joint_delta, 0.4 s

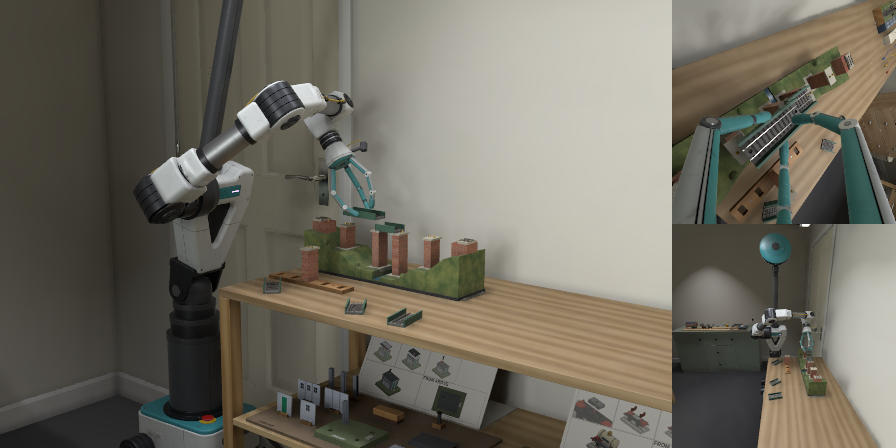R joints 145 -18 -84 89 -85 97 -8, 412 259 985, 58 -5 -81, 33 -90 30, 40, tips 0 -29 199, 17 10 197, -26 15 200. Torso joints 163. Camera 1770 -1704 1390, -59 79 -18, 80 60 0

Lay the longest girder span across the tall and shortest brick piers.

R504495498508495500517485t500507498i500500500m508491498
